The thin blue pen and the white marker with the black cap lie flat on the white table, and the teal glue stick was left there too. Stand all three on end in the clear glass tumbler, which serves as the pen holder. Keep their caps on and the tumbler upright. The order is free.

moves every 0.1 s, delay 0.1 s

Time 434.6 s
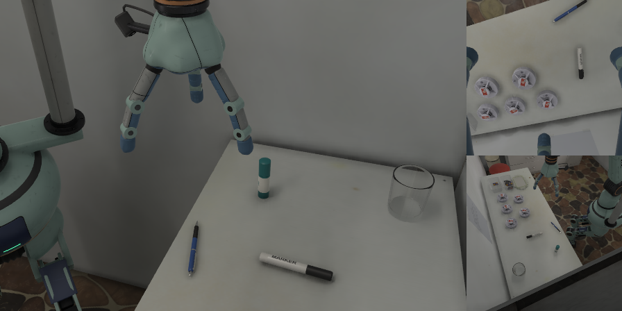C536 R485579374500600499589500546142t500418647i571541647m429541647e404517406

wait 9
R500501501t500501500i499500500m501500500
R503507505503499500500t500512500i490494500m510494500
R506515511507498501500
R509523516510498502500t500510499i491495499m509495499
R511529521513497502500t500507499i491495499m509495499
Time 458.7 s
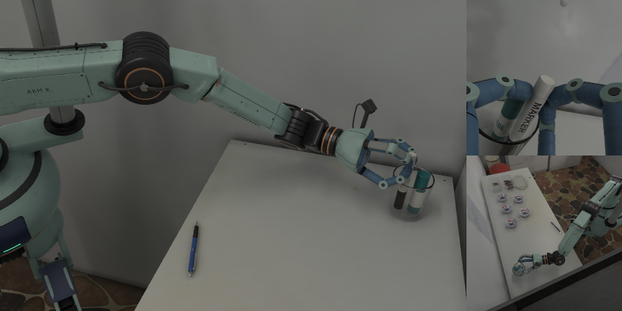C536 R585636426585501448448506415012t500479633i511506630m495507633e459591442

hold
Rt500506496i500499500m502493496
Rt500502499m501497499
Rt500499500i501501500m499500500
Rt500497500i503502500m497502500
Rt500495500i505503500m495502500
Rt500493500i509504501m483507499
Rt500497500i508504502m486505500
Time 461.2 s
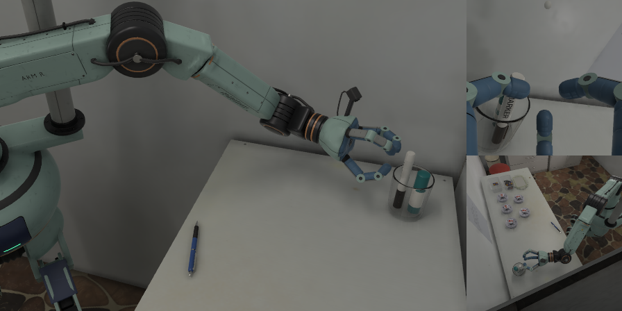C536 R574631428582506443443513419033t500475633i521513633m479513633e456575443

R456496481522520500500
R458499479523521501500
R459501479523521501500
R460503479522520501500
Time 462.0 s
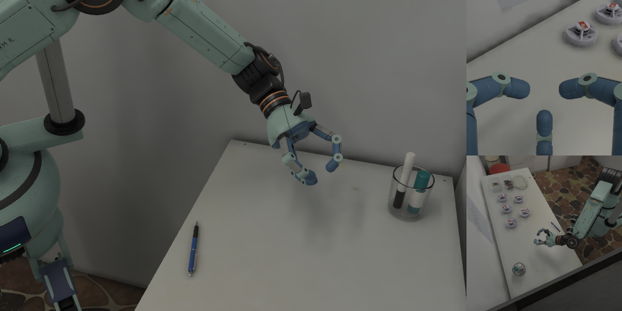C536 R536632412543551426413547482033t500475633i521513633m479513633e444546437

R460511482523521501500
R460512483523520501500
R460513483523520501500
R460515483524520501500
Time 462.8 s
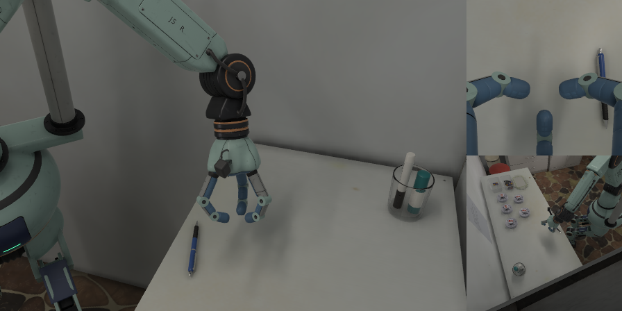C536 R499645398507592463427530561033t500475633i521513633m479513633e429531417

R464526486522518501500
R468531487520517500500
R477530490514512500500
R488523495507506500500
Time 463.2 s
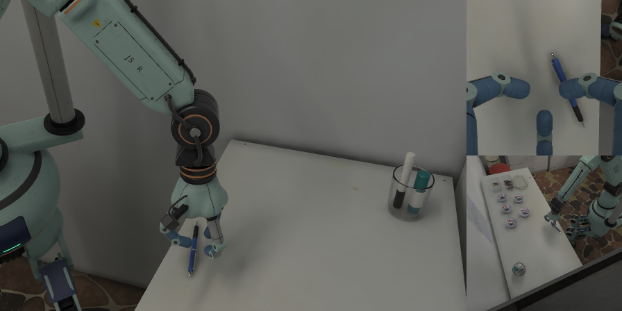C536 R483657393500600493448506585033t500475633i521513633m479513633e425530405

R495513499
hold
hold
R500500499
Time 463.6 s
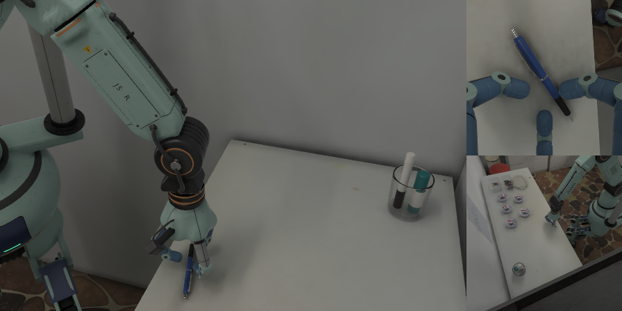C536 R480663392500600500452500588033t500475633i522513633m479513633e426533402

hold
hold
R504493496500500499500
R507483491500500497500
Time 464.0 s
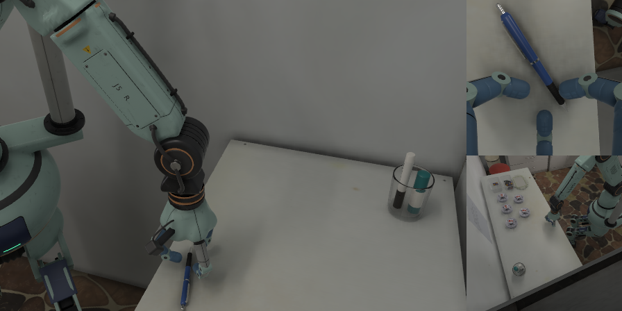C536 R480663392500600499452500588033t500475633i522513633m479513633e426533402

R509474485499500496500
R510469478498500496500
R503477471
R493493469501499502500
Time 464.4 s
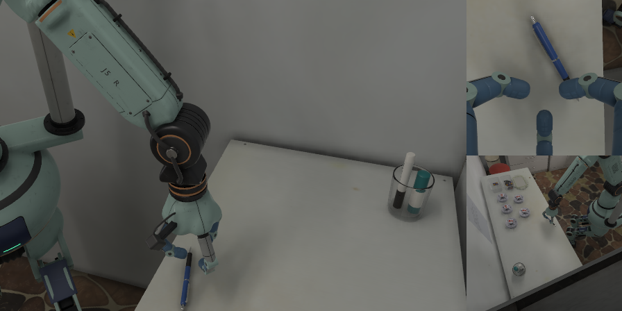C536 R484653385505600498452504588033t500475633i522513633m479513633e421529401

R490514477502499504500
R490531488502499505500
R494532496
R497524499500500501500
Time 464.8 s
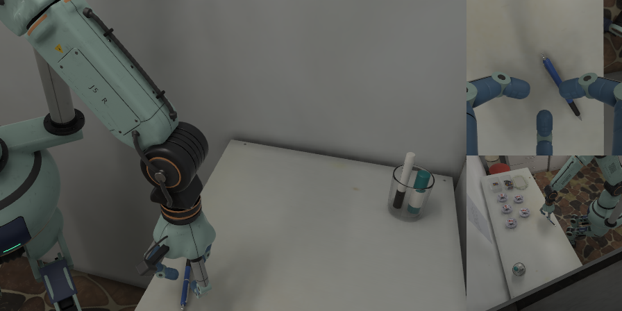C536 R480657375501600501451500587033t500475633i522513633m479513633e422533396

R498512500
R500503500
hold
hold
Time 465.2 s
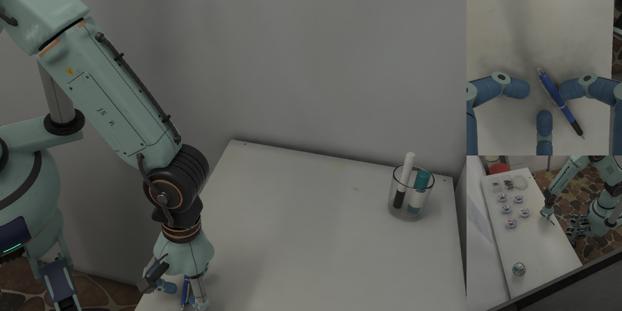C536 R479664375500600501451499587033t500475633i522513633m479513633e425536394

R500501500
R500503500
R499505499
R499505499499501500500
R499505500
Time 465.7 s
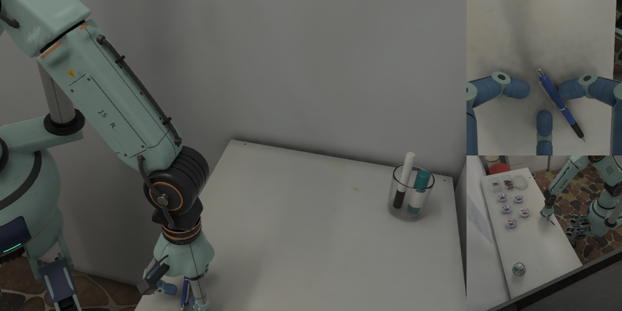C536 R479665375500600501451499587033t500475633i522513633m479513633e425537394

R500504500
R500504499
R500505499
R500505500
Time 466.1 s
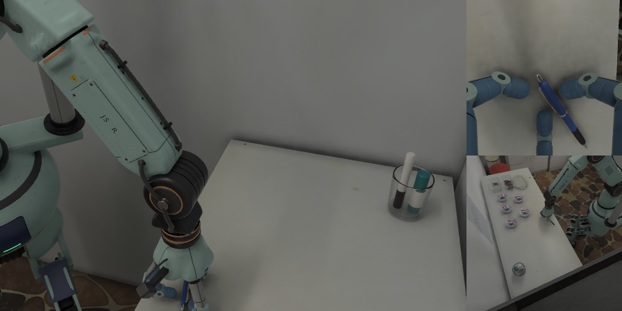C536 R479667375500600500452500588033t500475633i522513633m479513633e426538394

R500505501
R500505500
R500500500
hold
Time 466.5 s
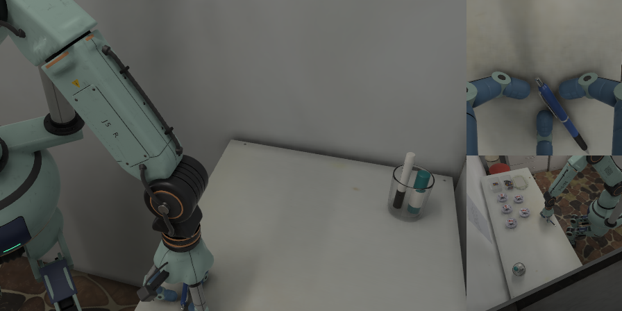C536 R479669375500600500452500588033t500476632i521513632m479513632e427539393

hold
hold
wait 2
Rt500501500i499499500m501499500
Rt500505500i496497500m504497500
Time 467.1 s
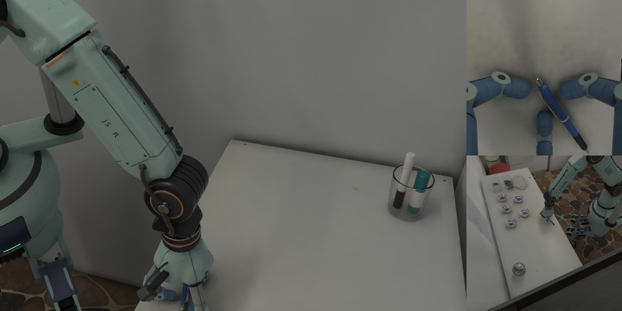C536 R479669375500600500452500588033t500475633i522513633m479513632e427538393

hold
Rt500504500i496497500m504498500
Rt500503500i496497500m504498500
Rt500503500i496498500m504498500
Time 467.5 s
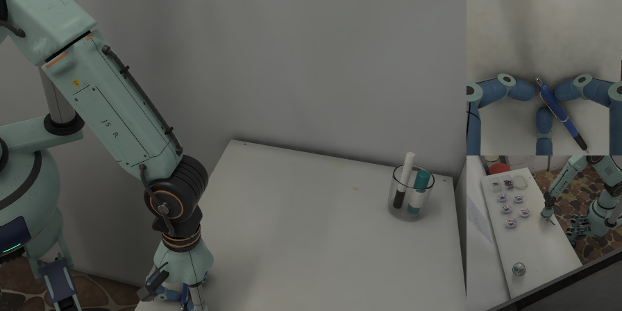C536 R479669375500600500452500588023t500480633i517510633m483510632e427538393

Rt500503500i495498500m504498500
Rt500504500i495498500m504497500
Rt500504500i499500500m500499500
Rt500501499i497498498m502499498
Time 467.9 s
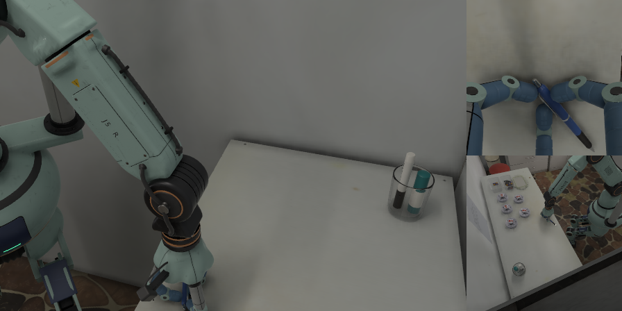C536 R479669375500600500452500588015t500484633i514508633m486507633e427538393

Rt500503497i493496495m506497496
Rt500505495i489493492m510495493
Rt500506496m510496494
Rm507498496
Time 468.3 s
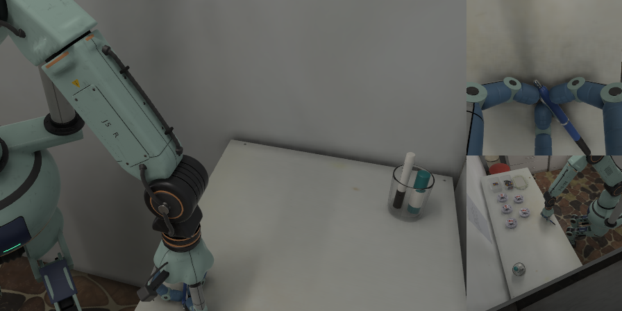C536 R479669375500600500452500588011t500486631i512507632m489505630e427538393

Rt500505498i489493492m507500497
hold
hold
R500499500i489492492m508501497
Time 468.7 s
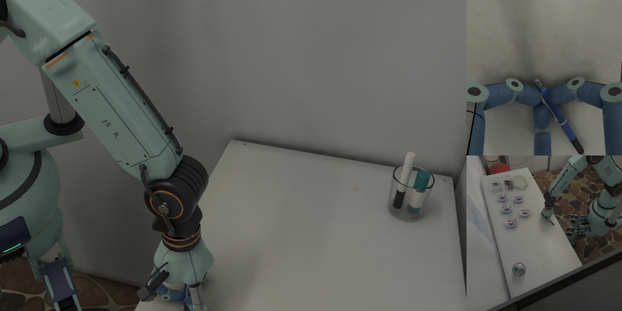C536 R479669375500600500452500588008t500488630i512507632m490503630e427538393

R500492500
R500482501m508502497
R503471503501502499500
R509463506503506498500
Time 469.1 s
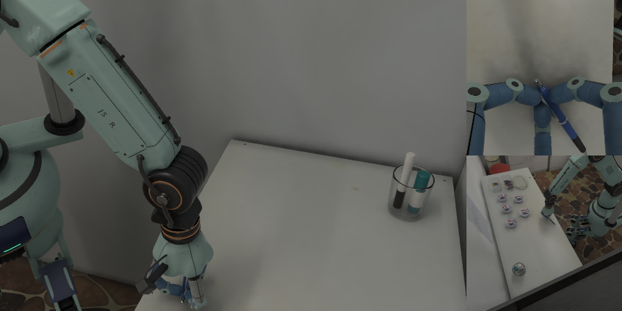C536 R479663375500600500452500588008t500488630i513507632m491503630e425536394

R519461512505512496500
R528466518508518494500
R534475522510522493500
R536483523511524493500
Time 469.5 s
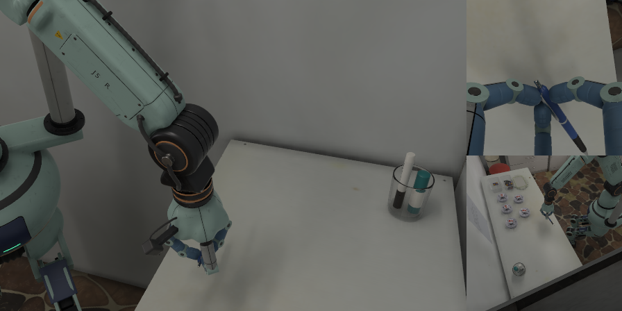C536 R487649380507600506468496595008t500488630i513507632m491503630e420530398

R538489524513525493500i489492491m508503497
R538492524514524493500
R538492522514524493500
R537491522514524494500
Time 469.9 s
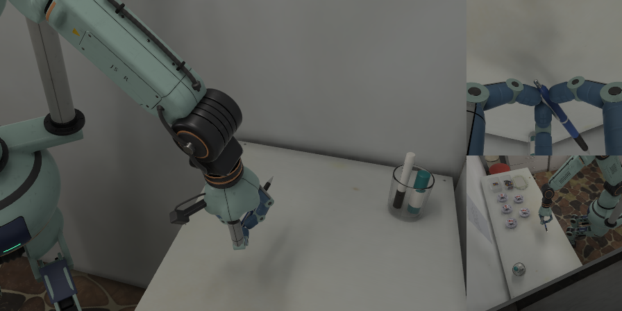C536 R506642392523595520507478597008t500488630i513507632m491504631e423531400

R536490522515524495500
R535489521516523495500
R536489520517523496500
R535488519517522497500t500503498i488491490m507504497
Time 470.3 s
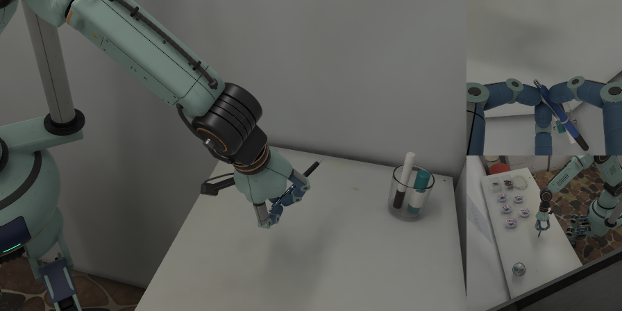C536 R522637402539587530538456581008t500488630i513507632m491504631e427534401

R533488519517522497500
R533487519518522497500
R532487517519521498500
R531487515519520499500
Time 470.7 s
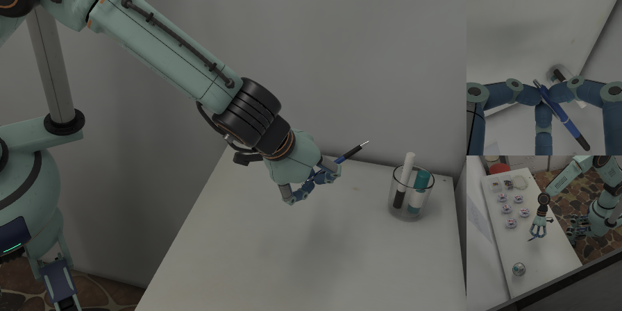C536 R537631410552577536558437551008t500488630i513506632m491504631e431537403

R531487515520520499500
R529487515521520499500
R528487514521519500500
R527487513521518501500
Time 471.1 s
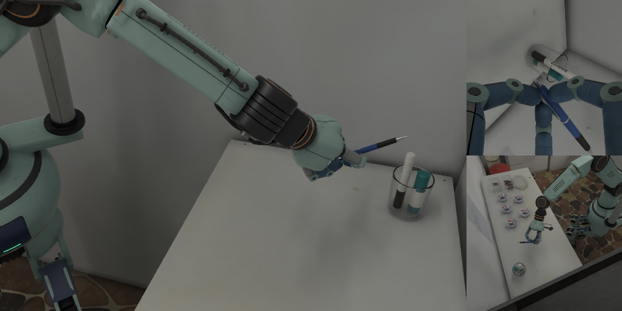C536 R551625417564565540567427510008t500488630i513506632m491504631e435541405

R527487513522518501500
R526487512522518501500
R524488511522517501500
R523488511522516501500t500502499i487492489m506504498
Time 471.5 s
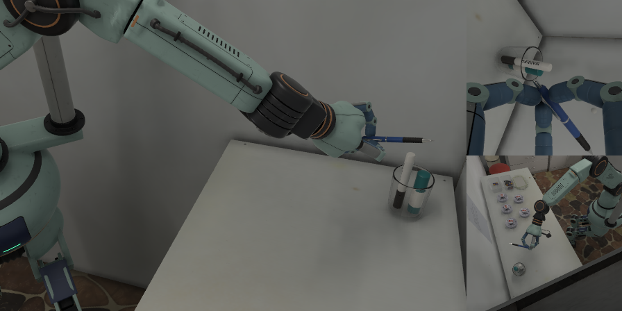C536 R563619423574553541566432468008t500488630i513506632m491504631e439545408

R522489510523516502500
R521489510523515502500
R520490509523515503500
R519491508524514503500
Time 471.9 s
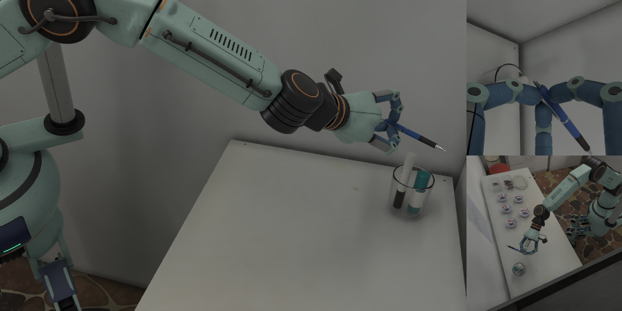C536 R573614427582542539557452433008t500488631i513506632m491504631e443549411

R519492509525514503500
R518493508524513503500
R516494508524513503500
R515495508524512503500
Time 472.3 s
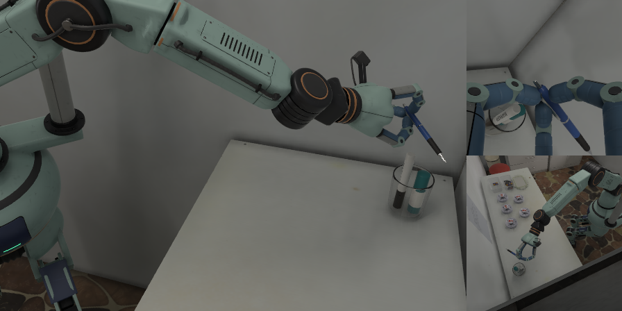C536 R581610431588533535542485410008t500488631i513506632m491504631e446553414

R515496508525512504500
R514497507525512504500
R513498507525511504500
R512499507525510504500
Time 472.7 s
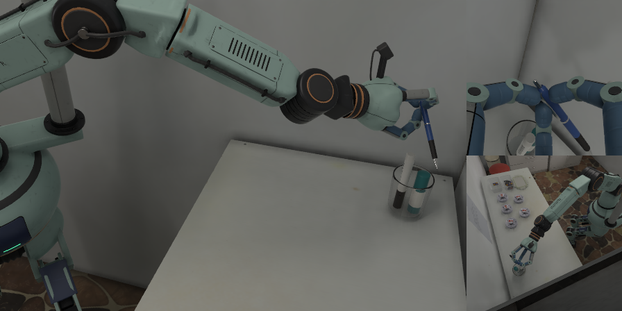C536 R587608434591527530526518405008t500488631i513506632m491504631e449557417

R512500507525510504500
R511502508525510504500
R510502508525510504500
R509503507523509504500
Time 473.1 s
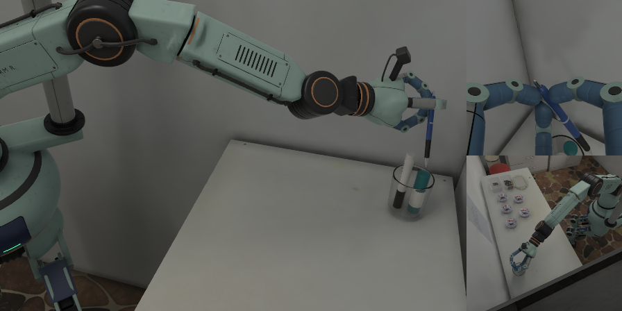C536 R592608437594522525510555417008t500488631i513506632m491504631e452562421

R507502506518506503500
R504503504512504502500
R502501502507503501500
R501500501502501500500
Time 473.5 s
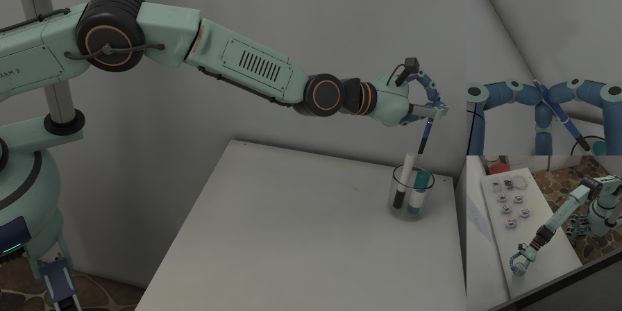C536 R595610439596520521498577436008t500488631i513506632m491504631e454566423

hold
hold
R500510500
R500520501501501499500
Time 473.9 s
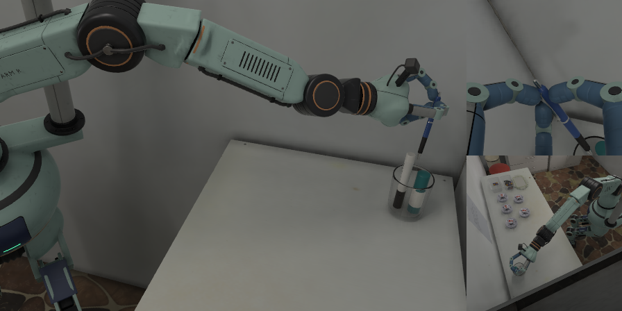C536 R595610440596520521498577437008t500488631i513506632m491504631e454566424

R501528500
R500530500501501499500
R500533499
R500531499
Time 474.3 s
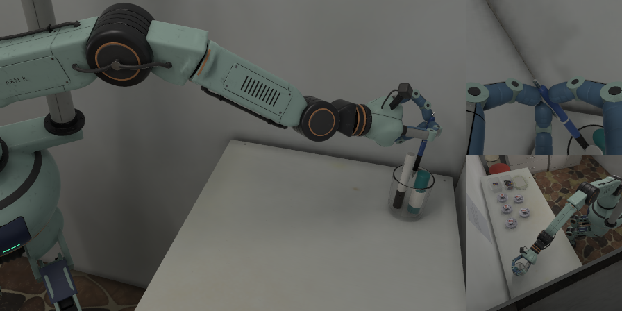C536 R595623440596518520498578438008t500488631i513506632m491504631e456572424

R500525500
R500520500
R500514500
R500509499
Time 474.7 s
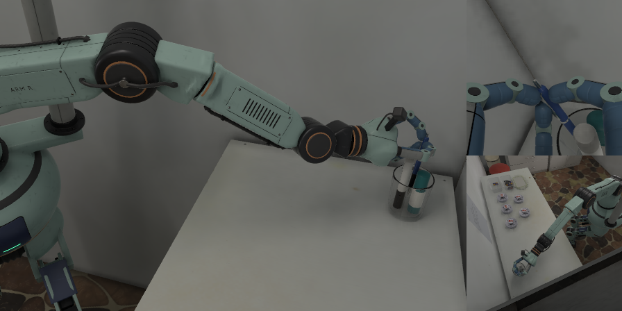C536 R595633440596518520498578438008t500488631i513506632m491504631e458580424

R500505499
R500502500
hold
hold
Rt500501499i493495494m503501499
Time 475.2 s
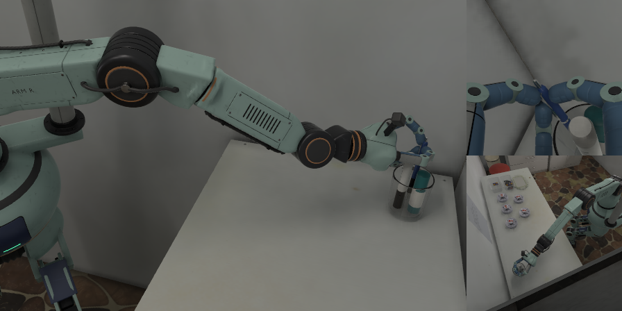C536 R595635440596518520498578438008t500488631i513506632m491504631e458582424

Rt500501500i499500500m501500500
Rt500498500i502501500m498501500
Rt500496500i503502500m496503500
Rt500491501i505503499m491506500
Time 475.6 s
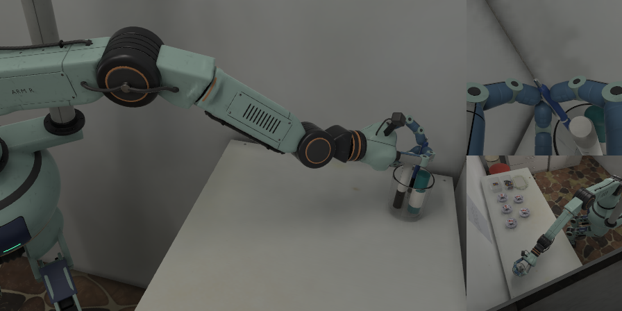C536 R595635440596518520498578438010t500487631i514508633m491504631e458582424

Rt500492501i505503499m491506501
Rt500496501i502502500m494504501
Rm498502502
R500499500
